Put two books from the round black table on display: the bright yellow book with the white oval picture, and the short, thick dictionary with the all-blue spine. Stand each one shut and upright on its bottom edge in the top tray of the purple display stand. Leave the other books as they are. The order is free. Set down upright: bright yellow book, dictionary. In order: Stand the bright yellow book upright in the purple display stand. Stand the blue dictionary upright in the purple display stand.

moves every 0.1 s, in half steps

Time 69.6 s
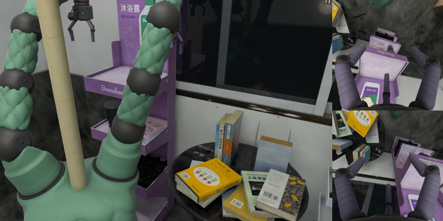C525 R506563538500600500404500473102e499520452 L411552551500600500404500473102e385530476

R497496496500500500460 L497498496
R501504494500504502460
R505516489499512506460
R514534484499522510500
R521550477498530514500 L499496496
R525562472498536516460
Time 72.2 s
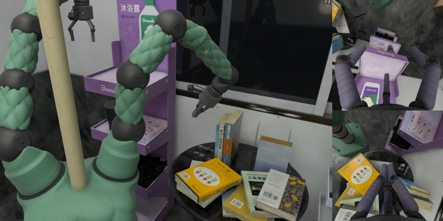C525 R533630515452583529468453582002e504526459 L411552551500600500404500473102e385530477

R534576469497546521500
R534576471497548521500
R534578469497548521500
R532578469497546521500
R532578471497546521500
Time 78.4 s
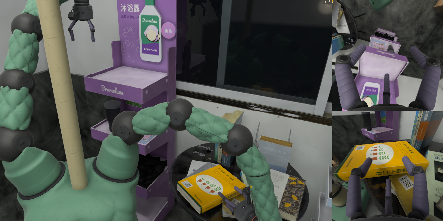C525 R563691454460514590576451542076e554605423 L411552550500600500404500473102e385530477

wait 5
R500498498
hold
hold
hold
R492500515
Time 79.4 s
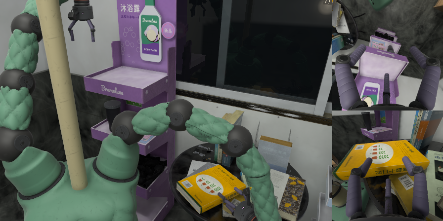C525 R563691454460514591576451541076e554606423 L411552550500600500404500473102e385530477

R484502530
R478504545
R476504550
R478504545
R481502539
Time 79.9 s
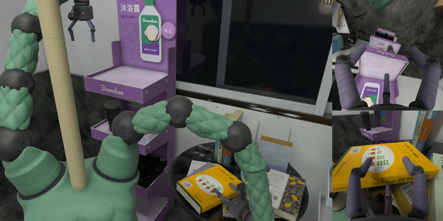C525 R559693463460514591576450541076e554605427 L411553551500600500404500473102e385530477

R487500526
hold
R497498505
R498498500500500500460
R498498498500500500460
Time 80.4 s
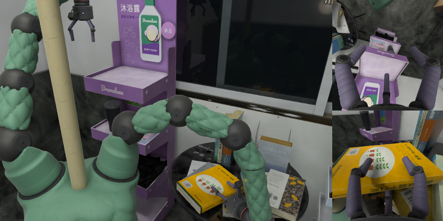C525 R558693465460514591576451541076e554604429 L411552550500600500404500473102e385530477

R498496498500500500460
R500496498500500500460
R500496498500500500460
R498498498498498500490
R498498498498498498490
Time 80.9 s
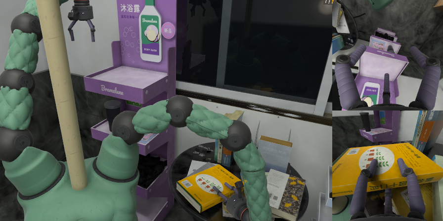C525 R558693465460512591577450540053e554605429 L411552550500600500404500473102e385530477

R498498498498498498490
hold
hold
hold
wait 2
R498476498
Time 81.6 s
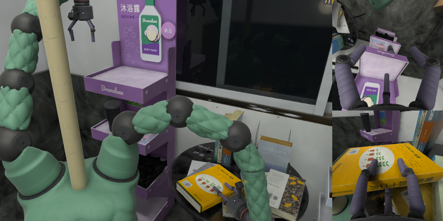C525 R558693465460512591577450540052e554605429 L411552550500600500404500473102e385530477

R498452498
R498424498498500500500
R498408498503500504490
R500394498511500509490
R499388496515500510490
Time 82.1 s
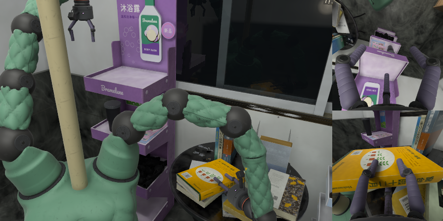C525 R558679465460511591577450540049e553593430 L411552551500600500404500473102e385530477

R499404496515500510500
R499424496513500508500
R498452498
hold
hold
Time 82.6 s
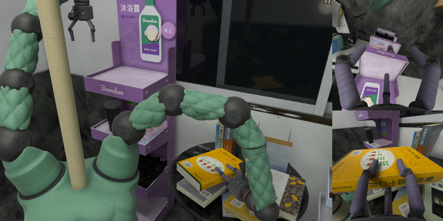C525 R558668465460506591578451538049e552586431 L411552551500600500404500473102e385530477

R498490498506500503500
hold
hold
R499494496505500503500
hold
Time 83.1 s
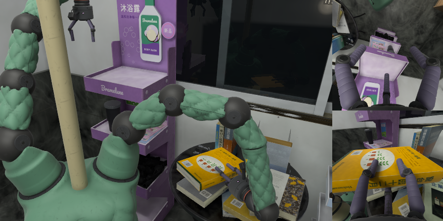C525 R558668465460504591579451537049e552586431 L411552551500600500404500473102e385530477

R497494496505500505500
hold
hold
R497468505507496495500
R495442511510492486500
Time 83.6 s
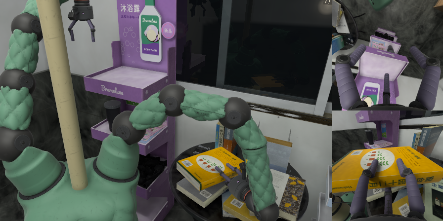C525 R558666465459504591578450537049e552586431 L411552550500600500404500473102e385530477

R493406519515488476500
R489382526516486470500
R488362530519484465500
R486354530521482463500
R486348532523482461500
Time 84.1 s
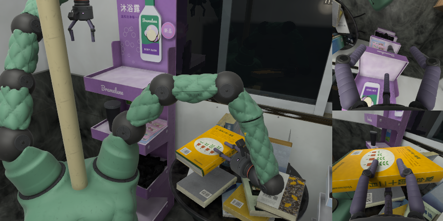C525 R556644471451506587560430539049e546568438 L411553551500600500404500473102e385530477

R484348532521482461500
R483350537521482461500
R479352541521482461500
R475356550521482461500
R470360559521482461500
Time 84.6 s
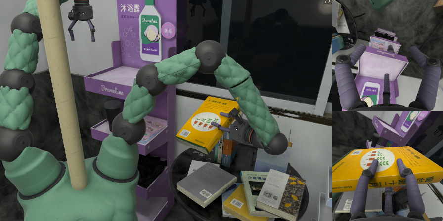C525 R553616480443511581532412535049e532546446 L411553551500600500404500473102e385530476

R461366566521482463500
R454372575521482463500
R449380582519484465500
R445390588518484467500
R440398593518486469500
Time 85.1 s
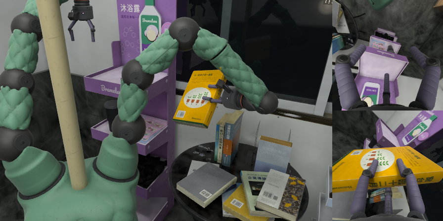C525 R543594496438518576504404527049e513531454 L411553551500600500404500473102e385530476

R437406599518486469500
R431414602516488472500
R430418606517488474500
R426424609515488476500
R426428611515490476500
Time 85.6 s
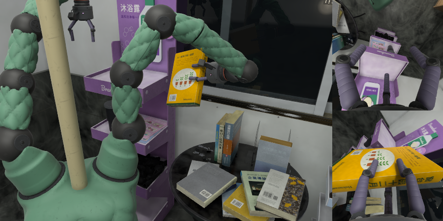C525 R530579517435525572482403518049e496522455 L411553551500600500404500473102e385530476

R426430611515490476500
R424432611515490478500
R424434611515490478500
R423436613515492480500
R421440614513492480500
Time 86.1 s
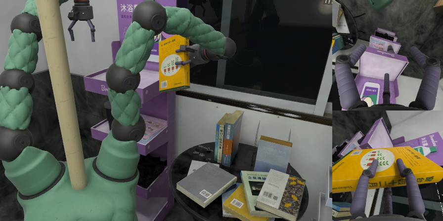C525 R515568540435532569465407509049e488519449 L411553551500600500404500473102e385530476

R417444614514492482500
R412450613514492484500
R410454613514494484500
R408460613512494486500
R406464614511494488500
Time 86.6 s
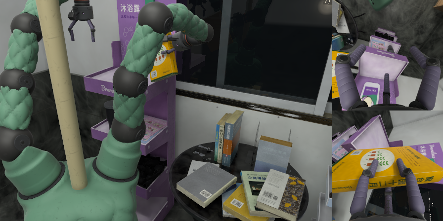C525 R498562562436537567452412502049e493520447 L411553551500600500404500473102e385530476

R404470612511494490500
R402476612509496493500
R400482611509498493500
R398486609509498495500
R396488609509498495500
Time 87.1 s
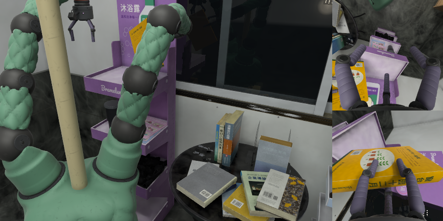C525 R478560585436539566446416498049e499522457 L411553551500600500404500473102e385530476

R396492607507498495500
R396492607508498497500
R394494607508498497500
R394494609508498497500
R394494609508498497500
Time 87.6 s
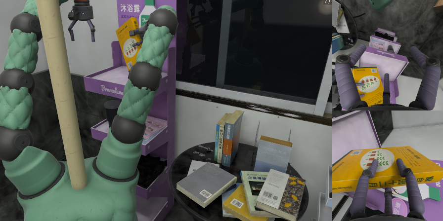C525 R458562606436541565442419495049e498526476 L411553551500600500404500473102e385530476

R396492609508498497500
R397492607508500497500
R401496600508500497500
R411504591508500497500
R434516565
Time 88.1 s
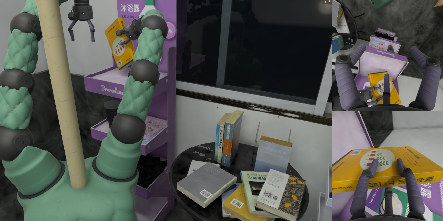C525 R439564626437543565439421493049e489533497 L411553551500600500404500473102e385529476

R461524540
R484518518
hold
hold
R498490498
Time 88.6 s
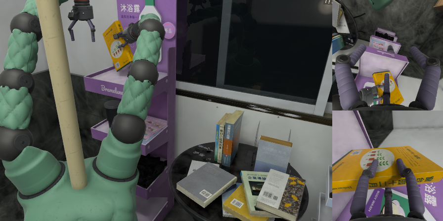C525 R436568630437542566439421492049e487536502 L411552551500600500404500473102e385529476

hold
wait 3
R499488494
R499486494
hold
hold
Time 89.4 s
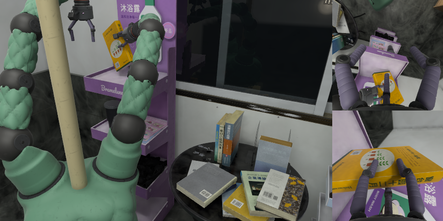C525 R435568630437542566439421492049e487536502 L411552551500600500404500473102e385529476

hold
R497494496509500505500
R495502497514500510500
R495514497519500518500
R497524496523500523500
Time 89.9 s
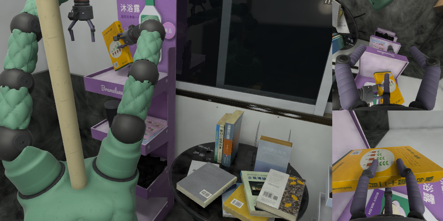C525 R435570630435534568443419486049e487537502 L411553551500600500404500473102e385529476

R499532496528500528500
R499542496531500532500
R499546496533500532500
R500546498532502530500
R502542498530502526500
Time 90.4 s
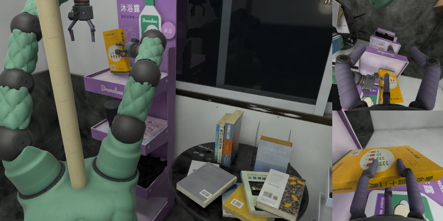C525 R434580630431506572461413469049e488546503 L411553551500600500404500473102e385529476

R502534498525502523500
R501530496521502519500
R499526496516502514500
R499520496512500511500
R499514496
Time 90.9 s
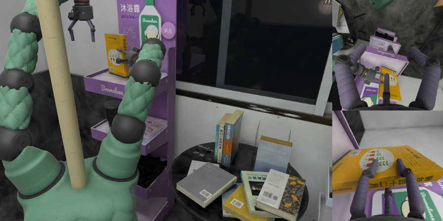C525 R435587630431491572469414460049e488554506 L411553551500600500404500473102e385529476

hold
hold
hold
R495498497
hold
hold
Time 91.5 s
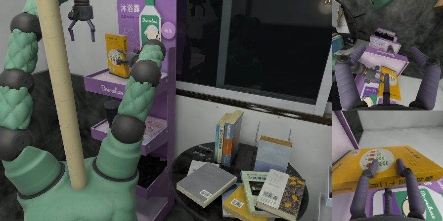C525 R435587630431489572471414459049e488556507 L411552551500600500404500473102e385529476

R495500497498500498535
hold
hold
R497500496498500498500
hold
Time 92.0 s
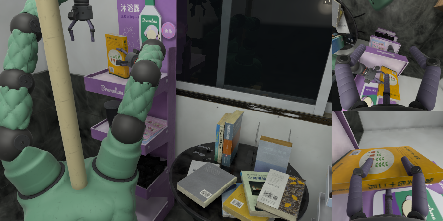C525 R435588630431490572470414460082e488556507 L411552551500600500404500473102e385530476

R500498498
R507496489
R521496473
R538496452
R550494439
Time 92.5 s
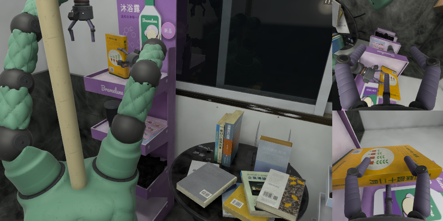C525 R438588627432491572470413460084e489554505 L411553551500600500404500473102e385530476

R561492429
R566486422
R570482420
R570476420
R563476427
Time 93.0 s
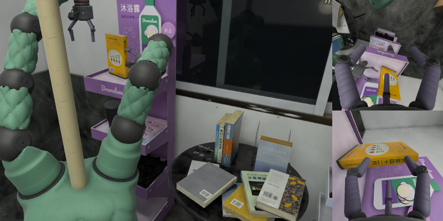C525 R451586613432491572470414460084e495548492 L411552551500600500404500473102e385530476

R552478440
R535482457
hold
hold
R501496494
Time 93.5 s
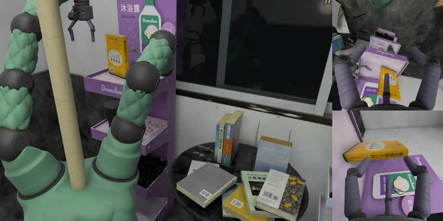C525 R458583605432491572470413460084e497544485 L411552551500600500404500473102e385530476

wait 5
R498498498
hold
hold
R497498496
hold
hold
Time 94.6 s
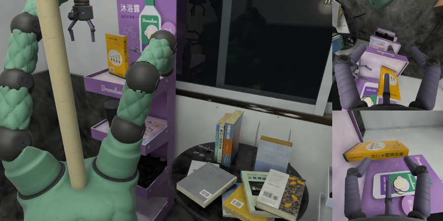C525 R458584605431491572470413460084e498544486 L411552551500600500404500473102e385530476

R520498485495500493516
R547498471490498485500
R581498455483498476500
R603500442478496469500
R620502435473496463500
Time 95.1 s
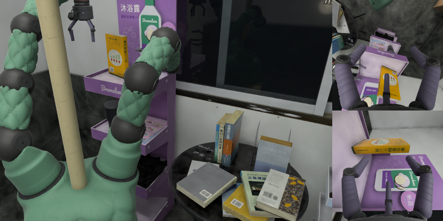C525 R468584600430503572461414466098e500540480 L411552551500600500404500473102e385530476

R630504430468496460500
R633504427468496460500
R635504427468498458500
R635506425468496458500
R637506425466496458500
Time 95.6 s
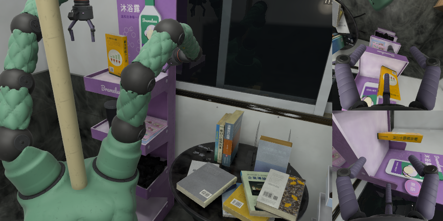C525 R494585587434535566440422481100e503533470 L411552551500600500404500473102e385530476

R637510425466496458500
R637514425466496458500
R637518425466496456500
R635524425466496456500
R633528425466496456500
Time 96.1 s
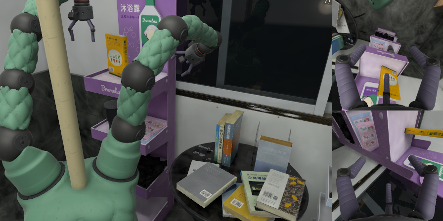C525 R521589572446565553421439495100e506530469 L411552551500600500404500473102e385530476

R631534426466496456500
R627538426466496456500
R625544426466496456500
R623548427468496456500
R622552429468496456500
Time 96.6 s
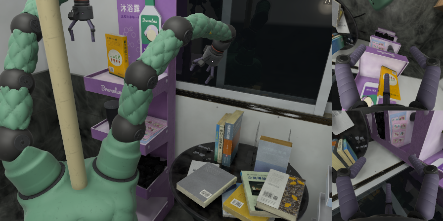C525 R546597559467588535407464503100e510532471 L411552551500600500404500473102e385530476

R620558429468496456500
R618562429466496456500
R616564430466496456500
R614566432466496456500
R614566432468496456500
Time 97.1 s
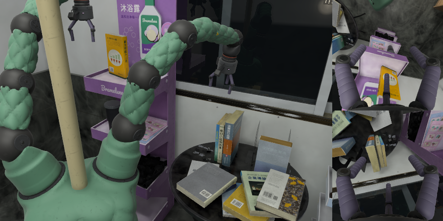C525 R570609545494599514400493506100e514535474 L411552551500600500404500473102e385530476

R614566432468496456500
R614568432468496456500
R614568432466496456500
R612574434466496456500
R610578437468494456500
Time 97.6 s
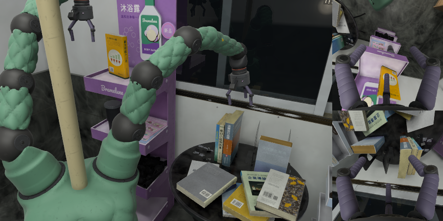C525 R592623532522597492402522502100e518541478 L411552551500600500404500473102e385530476

R605590441470494458500
R598598446473496461500
R583606458475496467500
R568604468480496472500
R549590477485496480500
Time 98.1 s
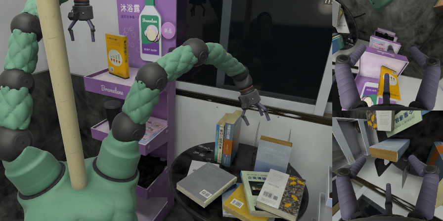C525 R611642523544586476411544493100e526552483 L411552551500600500404500473102e384530476

R534570485490498485500
R519542489
R509522495
hold
hold
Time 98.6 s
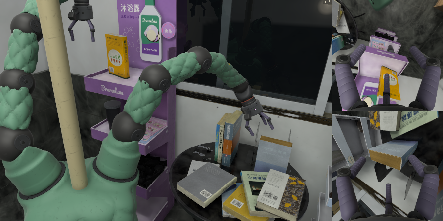C525 R616652521550582472414549491100e529559486 L411552551500600500404500473102e384530476

hold
hold
R501512494e502518502
R507528491
R513550488
